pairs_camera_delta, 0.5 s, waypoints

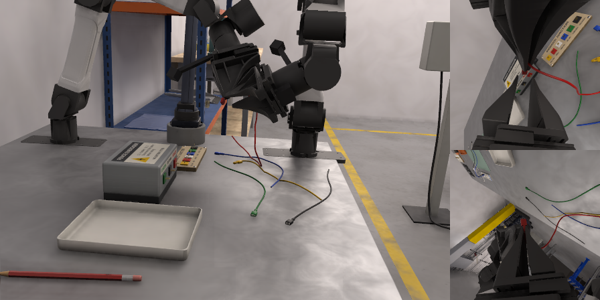R 0 -112 886, 27 76 -59, 10 59 80, 3. L 18 -101 864, -87 42 26, 49 72 49, 24. Camera 1168, 4 -96 -28

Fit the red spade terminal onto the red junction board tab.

R: position x=-14 y=+2 z=+8 rotation rx=+11.9 ry=-8.1 rz=+1.7 grip=-3 | L: position x=+22 y=+8 z=-6 rotation rx=-16.7 ry=+9.4 rz=-0.2
